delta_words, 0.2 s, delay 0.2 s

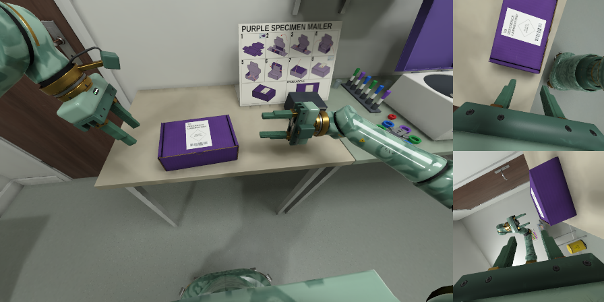R 107 286 311, -100 4 -1, 4 98 -17, 50. L -234 264 267, 32 94 8, 21 1 -98, 50. Base. Head -7 52. Camera 421, 0 79 61, 100 0 0

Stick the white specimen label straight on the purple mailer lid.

R right 0 tipaway 0 L left 18 up 5 near 4 tipright 2
